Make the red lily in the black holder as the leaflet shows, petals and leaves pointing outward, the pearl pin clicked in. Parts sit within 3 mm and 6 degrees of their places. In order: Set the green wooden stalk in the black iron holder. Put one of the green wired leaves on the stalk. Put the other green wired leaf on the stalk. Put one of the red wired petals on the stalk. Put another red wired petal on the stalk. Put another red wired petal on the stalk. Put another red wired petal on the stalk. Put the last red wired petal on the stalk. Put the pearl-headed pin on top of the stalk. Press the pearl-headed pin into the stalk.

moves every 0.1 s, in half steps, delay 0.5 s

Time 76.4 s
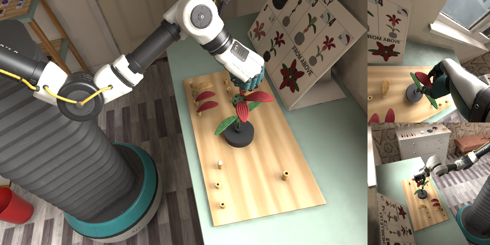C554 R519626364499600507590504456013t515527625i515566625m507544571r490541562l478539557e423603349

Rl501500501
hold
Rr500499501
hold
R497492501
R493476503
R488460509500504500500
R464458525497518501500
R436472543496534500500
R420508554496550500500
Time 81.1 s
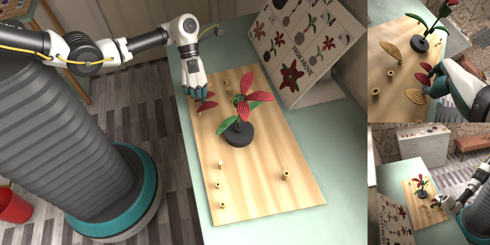C554 R488666393499600497514497401011t515528624i515566625m507543571r490541564l479539557e412605388

R497466501
R497478501
hold
hold
hold
hold
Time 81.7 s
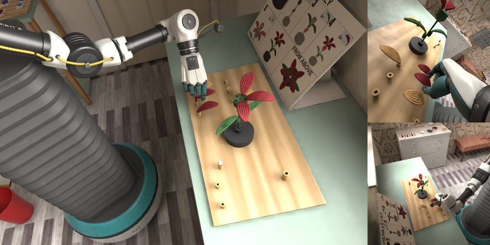C554 R488662393499600497514497401011t515529624i515566625m507543571r490541563l479539557e412605388

R501484494500490500500
R506474487502480501500
R511464479503468499500
R514460473503456499500
R517456468501446498500
R522452469502438497500
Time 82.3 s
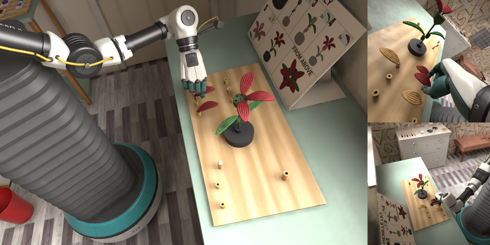C554 R488660393499600497514497401011t515529624i515566625m507543571r490541563l479539557e412606387

R522450469504436498500
R522450469504434498500
R521450470505434496500
R522450471503434495500
R521450473503434495500
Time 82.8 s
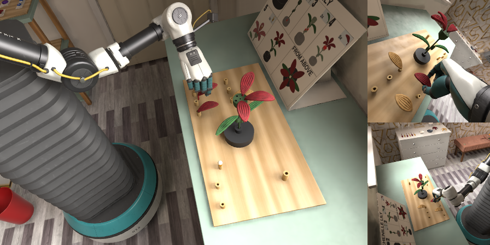C554 R492652387499600498544499410011t515529624i515566625m507543571r490541563l479539557e407612379

R521452473503436495500
R520452472503436495500
R520454472502436497500
R520456472502436497500
R518458474504440498500
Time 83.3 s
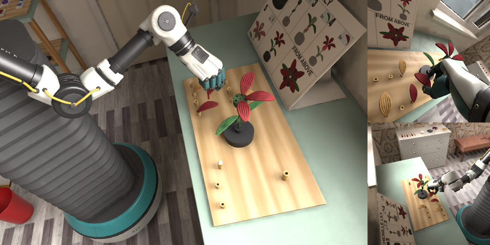C554 R498640380502600502586499449011t515529624i515566625m507543571r490541563l479539557e405617361

R516460474504444498500
R516462474502446497500
R514468473502450497500
R513474475501456498500
R511480479501464498500
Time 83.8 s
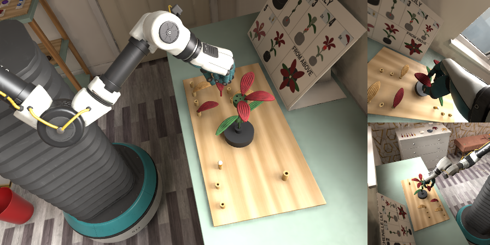C554 R504629373504600505600496503011t515529624i515566625m507543571r490541563l479539557e411610334

R510486483501472498500
R506494487500482500500
R502498492500490500500
R499498497500494500500
hold
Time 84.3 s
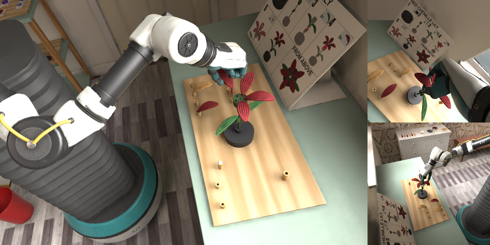C554 R508621366503600508588494547011t515529624i515566625m507543571r490541563l479539557e417594314

hold
hold
hold
R499502502499502502500
R498506503500502504500
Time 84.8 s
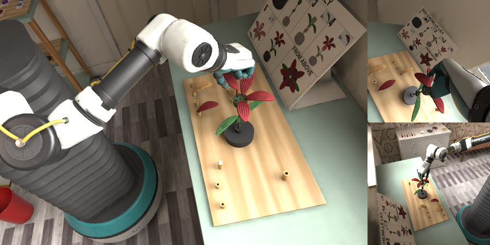C554 R510620363502600508579493561011t515529624i515566625m507543571r490541563l479539557e419588310

R498508503
R499506502
R497510501
R497512501
R496514502
R496512502
R497510501
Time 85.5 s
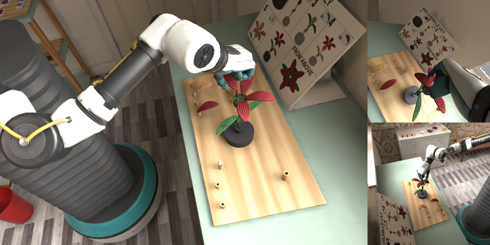C554 R510622364500600508580495560011t515529624i515566625m507543571r490541563l479539557e419589312

R499506502
hold
hold
hold
hold
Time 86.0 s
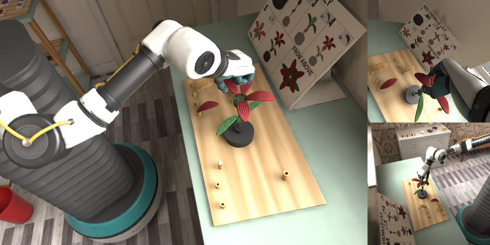C554 R510625364500600508580495560011t515529624i515566625m507543571r490541563l479539557e418591313

hold
Rt499501500i500498500
Rt500499500i500500501
Rt500498500i500502500
Rt500497500i500503500
hold
Rt500497500i500501500m500500502r500500501l500500501
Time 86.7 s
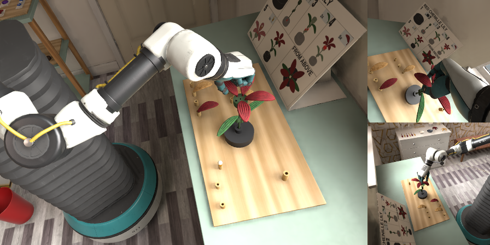C554 R510626364500600508580495560011t515529624i515566625m507543571r490541563l479539557e418592313

Rr500500502l500500502
Rm499500502
Rm499500502r500500502l500500502
Ri500501500
hold
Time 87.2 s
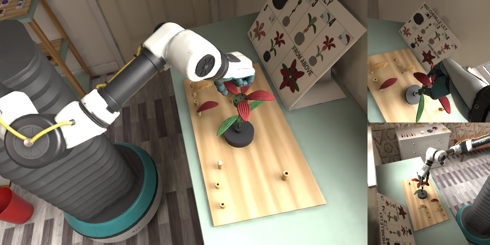C554 R510627364500600508580495560016t515525624i515569626m507543571r490541563l479539557e418592313

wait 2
R495476504500502500500
R491458511498506499500
R479454530498516499500
R465466549498526499500
R459482559497536498500
R460498558497542498500
R463510552497544498500
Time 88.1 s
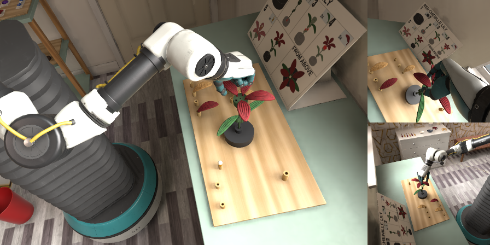C554 R510625364500600508580495560018t515524624i515570626m506543574r490541566l478539560e418592313

R466518545496546500500
R468526537493548500500
R470530533493552500500
R472538530492556502500
R473542528492560505500
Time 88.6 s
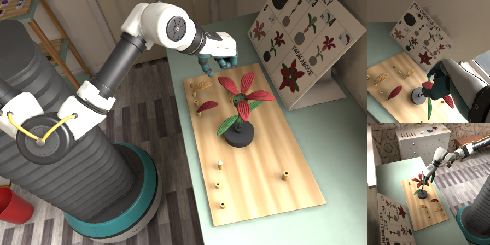C554 R502619374503600506592495539018t515524624i515570626m506543574r490541566l478539560e415601322

R475546525491562506500
R479548520491566506500
R483552513491566506500
R486552508490566508500
R490554501490568508500
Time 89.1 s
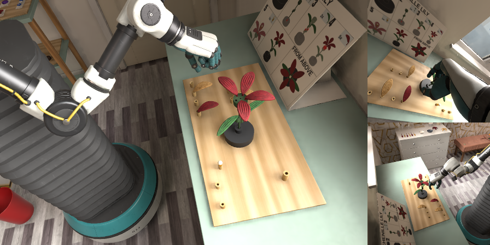C554 R495626383505600500600495496018t515524624i515570626m506543574r490541566l478539560e406616351

R492552498492568509500
R496554491494568510500
R500552488494566510500
R503550483495560509500
R503544483496550507500
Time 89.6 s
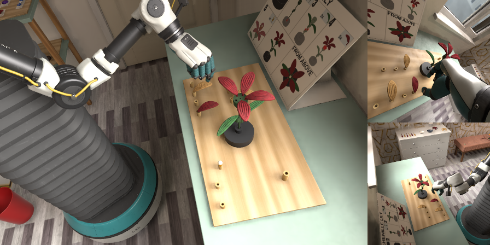C554 R490639387497600493582499442018t515524624i515570626m506543574r490541566l478539560e402617373

R503536483497538505500
R500528488498526503500
R500522493499514502500
R498516496499508502500
R498506499
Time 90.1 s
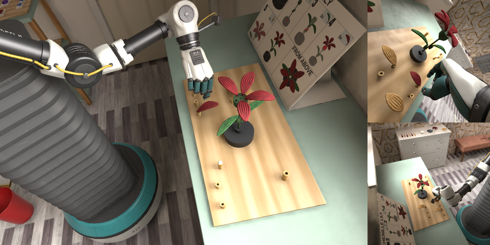C554 R490653385484598493537499407018t515524624i515570626m506543574r490541566l478539560e413607381

hold
hold
hold
hold
R497508501499500497500
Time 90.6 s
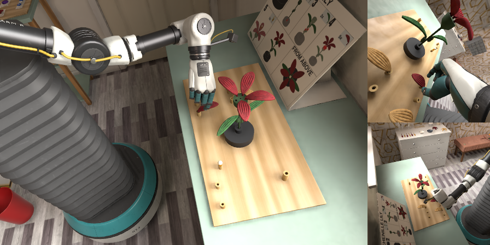C554 R490661382479598495516498401018t515524624i515570626m506543574r490541566l478539560e421600384

R497518501500500496500
R497520501500500496500
R497514501
R497506501
R497500501
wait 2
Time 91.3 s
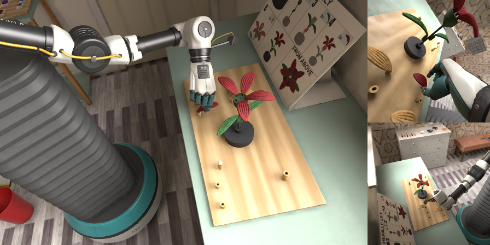C554 R490664382480598495515498401018t515524624i515570626m506543574r490541566l478539560e421599385

Rt500505500i500495500
hold
Rt500501500i500498500
Rt500503499i500497499m500500499r500500499l501500499
Rm500500498r500500498l501500498
Ri500497499m500500497r500500497
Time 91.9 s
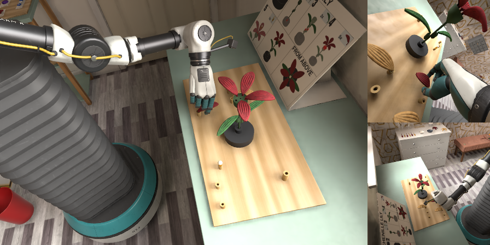C554 R490666382481598495515498401018t515524624i515570626m506543574r490541566l478539560e421599385

Rl500500498
hold
hold
R497482501
R497470501
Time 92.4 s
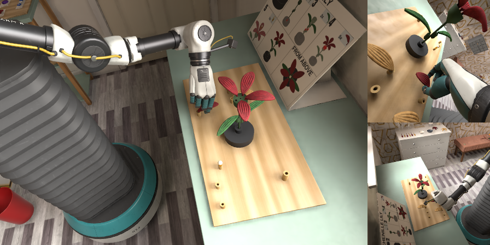C554 R490666382481598495515498401012t515528624i515566625m506543572r490541564l479539558e421599385

R498464499
R497466501
R497478501
R497488501
hold
hold
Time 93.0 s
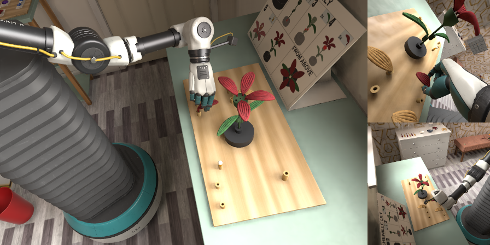C554 R491663382482598495515498401011t515528624i515566625m506543571r491541563l479539557e420600384

hold
R496476502500496500500
R495456504500490500500
R494438510498474499500
R492430514497460501500
R490426517496446502500
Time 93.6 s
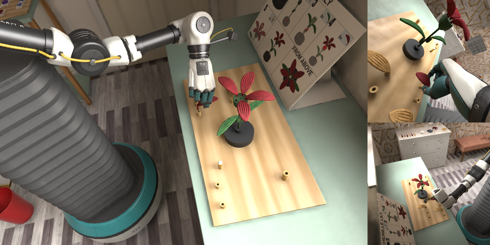C554 R491660382481598495515498401011t515528624i515566625m506543571r491541563l479539557e420601384

R491430515498438503500
R493438512498434503500
R494442510500434504500
R495448509500434504500
R494450506501432503500
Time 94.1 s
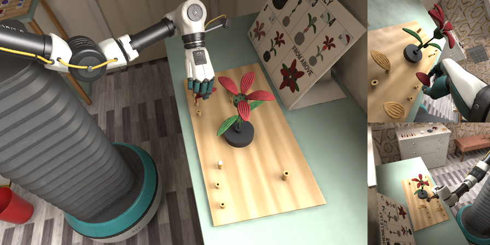C554 R490649384483598491531497405011t515528624i515566625m506543571r491541563l479539557e415605382

R496454502501430503500
R496456500502432504500
R499458497502432504500
R499460494502432504500
R500462493503434502500
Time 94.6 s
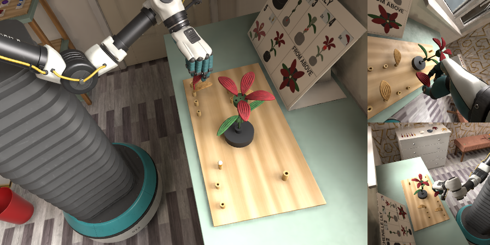C554 R489634386487597482577498437011t515528624i515566625m506543571r491541563l479539557e407612379

R501464491505434503500
R503466488505436503500
R502468485504438505500
R505472484504442505500
R506474483505446503500
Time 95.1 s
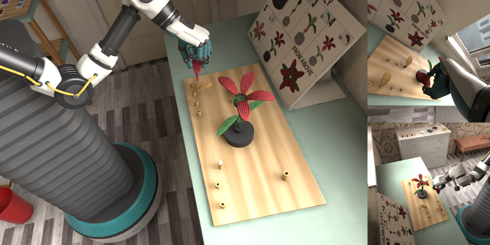C554 R489624386497598478600502492011t515528624i515566625m506543571r491541563l479539557e405616369

R507476481505448503500
R505478480505448503500
R509478477505446503500
R511480474505446503500
R513482471505446503500
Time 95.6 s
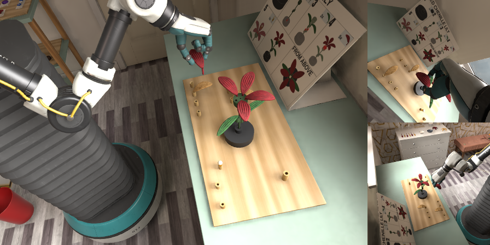C554 R491616383505598482589504546011t515528624i515566625m506543571r491541563l479539557e412612346

R515484467507446504500
R517486466508448502500
R520488463506450501500
R521492461504454500500
R522496460504454500500
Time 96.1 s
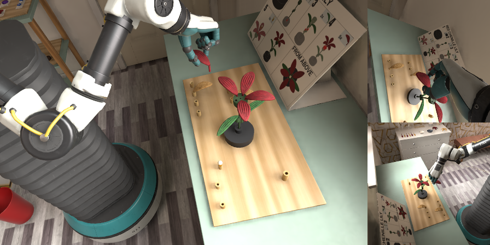C554 R493612377510599488557504582011t515528624i515566625m506543571r491541563l479539557e419596319

R525504456503454499500
R526510455503454499500
R523516455503460499500
R520522460501466498500
R517530468500474500500
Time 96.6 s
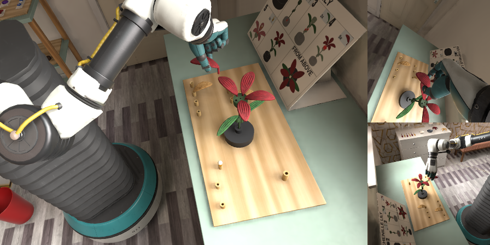C554 R498609369512599498515501599011t515528624i515566625m506543571r491541563l479539557e424582310

R512534477500482500500
R504532486498490499500
R500526493498494499500
R498512496
hold
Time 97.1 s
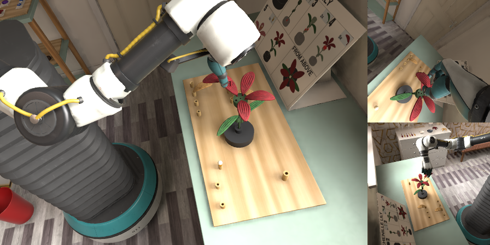C554 R505613358512599505479497598011t515528624i515566625m506543571r491541563l479539557e431580319

hold
R496496502
hold
hold
hold
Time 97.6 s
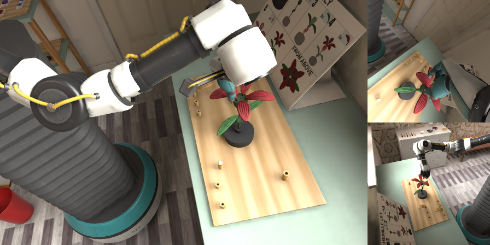C554 R507621354511599507469497595011t515528624i515566625m506543571r491541563l479539557e434581326

R496500502
R496502502498502499500
R496506502
R494510501
R494516501
R496516500
R497514501
R497510501
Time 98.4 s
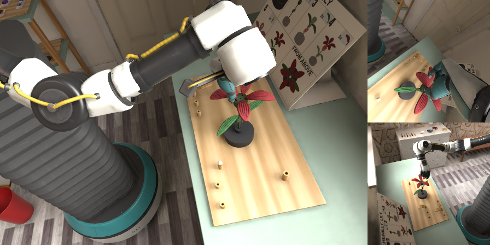C554 R507621354511599506470498595011t515528624i515566625m506543571r491541563l479539557e433582326

hold
hold
R494496501
hold
hold
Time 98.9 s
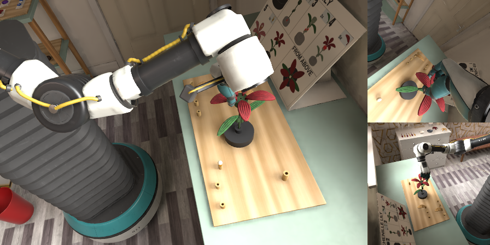C554 R507626354512599506470498595011t515528624i515566625m506543571r491541563l479539557e433583327

hold
hold
hold
hold
hold
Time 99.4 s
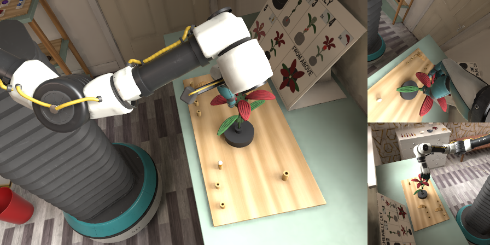C554 R507627355512599505470498595011t515528624i515566625m506543571r491541563l479539557e433583327

Rt500501500i500499500
Rt500501500i500499500
Rt500498500i500502500
Rt500498500i500502500
hold
Rt500498500i500501500m500500501r500500501l500500501
Ri499501500m500500502r500500502l500500502
Ri499502500m500500502
Rm500500502r500500502
Ri500501500l500500501
Rt500499500
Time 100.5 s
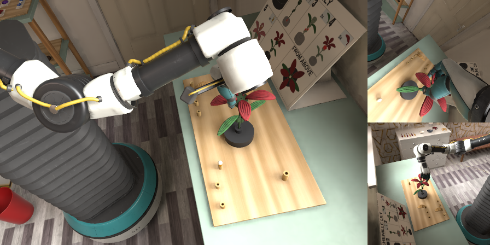C554 R507627354512599505470498595014t515526624i515568625m506543571r491541563l479539557e433583327

R494492501
R494480501
R496466500
R497458501
R497462501
R494474501
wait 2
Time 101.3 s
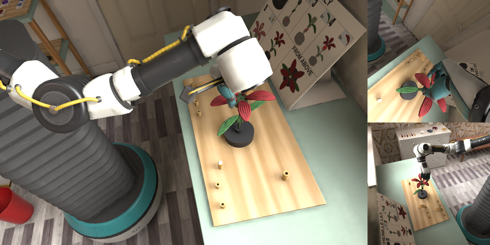C554 R507626355512599505470498595017t514524624i515570625m506543574r491540566l479539559e433583326

R497498501
hold
hold
Rt501499501i500502501m500500502
Rt500491502i501511502m499500511
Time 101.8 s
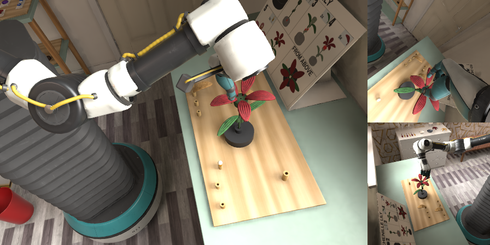C554 R507619355512599505470498595017t514524624i515570625m506543574r491540566l479539559e433581325

Rt500479502i503522502m498515535
Rt500471499i506528499m498538546
Rt501474497i505521497m499558535
Ri505513497m502542514
Rt500493498m502526501
hold
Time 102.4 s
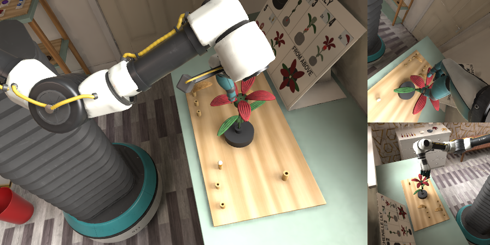C554 R507619355512599505470498595022t515521625i515574626m506542578r491540566l479539559e433581325

hold
R498476496499506502500t500511501i501492501m500491500
R500456488498514503500t500517502i501487501m500487501
R504448474496530507500t500515501m500487500
R507458466494544510500t500512500i500495498m501488500
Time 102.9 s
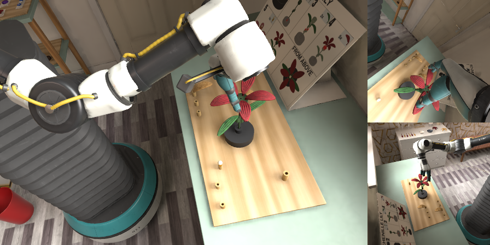C554 R507619355512599505470498595096t515489623i523604625m506601625r491540566l479539559e433581325

R509472459493556512500t500511500i500493499m501488500
R512482458493562512500t500513500i500489500m500488500
R512492461492566509500t500511500i500488500m500488500
R514498462490566508500t500509500i500488500m500488500
R513506463491566506500t500509500i500488500m500488500
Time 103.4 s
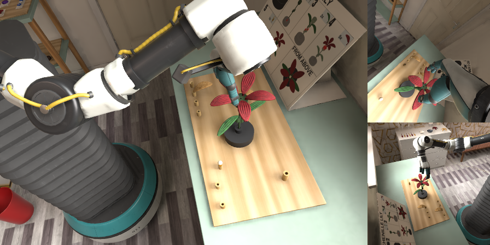C554 R508613352509600503480499598074t515503625i524592626m506593625r491540566l479539559e433579322

R512512465492566505500t500510500i500488500m500489500
R511518467492566502500t500506500m500494500
R512522470493564500500t500504500i500494500m500497500
R511526471494564499500t500503499i500498499m500498499
R509530475495562497500t500507498i499496499m500496499r499500498l500500498
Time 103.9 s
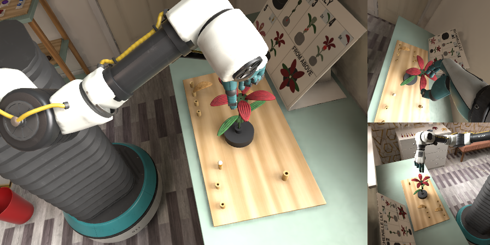C554 R511610341498600493533507594040t515520625i524577626m507573625r491540566l479539559e429575312

R506534475496560495500t500502500i500498500m500499500r499500500l501500500
R502540478496560495500t500504499i500497500m500498499r500500499l501500499
R500546481497560493500t500498501i500501501m500502501r500500501l500500501
R495552485501560491500i500501500r500500501
R488562488502560489500m500502501l500500501
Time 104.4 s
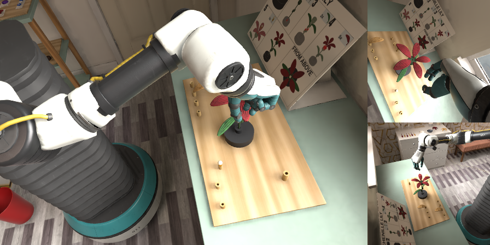C554 R514615332491599491578513561019t515530625i524564625m506563625r491540566l479539559e423575304

R481572493502558489500
R467586503504554490500
R453592511504546490500
R444588519502534492500
R442576521501522494500
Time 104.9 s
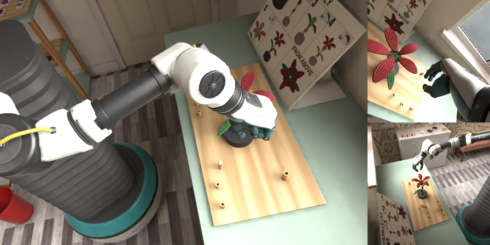C554 R515627327492599493599509512015t515532624i524562625m506562625r490540565l478539559e418582303

R450562521501512498500
R456550518
R473536514500502500500
R483526508
R493512503
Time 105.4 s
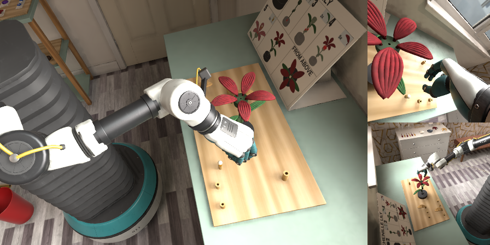C554 R507648328498600499595501470016t515531625i524563625m506563626r490540566l479539559e407597308

hold
R499498502
hold
hold
hold
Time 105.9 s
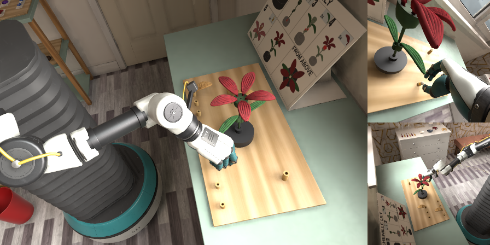C554 R498661331499600499593500464016t515531625i524563625m506563626r490540566l479539559e399605311

hold
hold
R502496501
hold
hold
R499498502
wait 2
R498506503501500498500
R497516505
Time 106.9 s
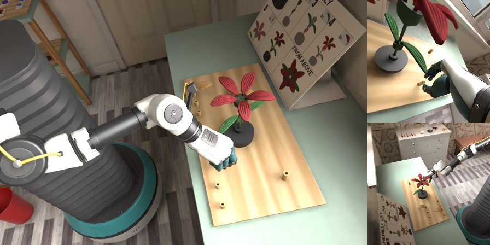C554 R498662331499600499593501464016t515531625i524563625m506563626r490540566l479539559e399605312

R497520505501500498500
R498516503
R499508502
hold
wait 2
Rt500506500i500496501m500494500
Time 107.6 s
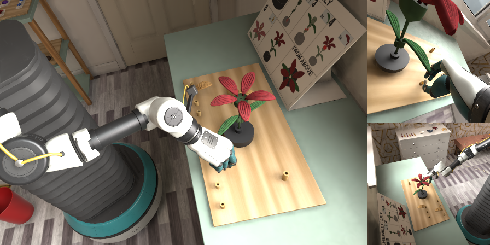C554 R498665332500600500593500464016t515531625i524563625m506563626r490540566l479539559e398607313

hold
Rt500506500i500494500m500494500
Rt500501499i500493499m500499499
Rt500500499i500493499m500499499
Rt500503499i500499499m500497499
Rt501509498i499499499m500496499r500500499l500500499
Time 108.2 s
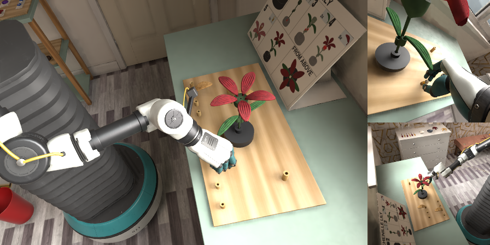C554 R498666332500600500593500464011t515534625i524561626m507560626r490540566l479539559e398608314

Rr500500497l501500497
Rt501507498
Ri499497499r500500497l501500497
Rr500500497
Rm499496498l500501498
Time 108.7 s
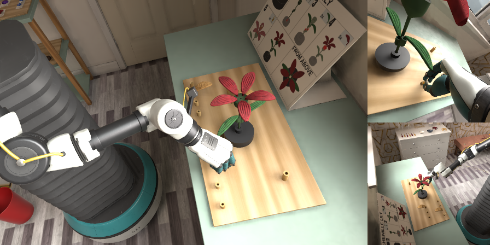C554 R498666332500600500593500464006t515535625i524555625m507557626r490540566l479539559e398608314

hold
R499494502t500506498r500501499l500501499
R499480502r500501499
R499464502t500507498r500501499
R499456502r500501499l500500499
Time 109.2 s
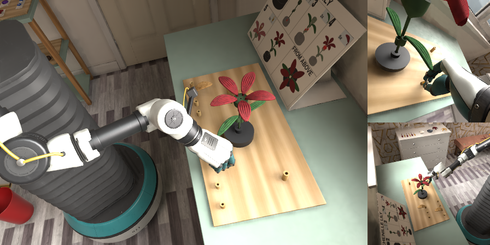C554 R498666332500600500593500464005t515537624i524556625m507557626r490540561l479539555e398608314

R499460502
R499472502r500501499
hold
Ri500496499
Rr500500499
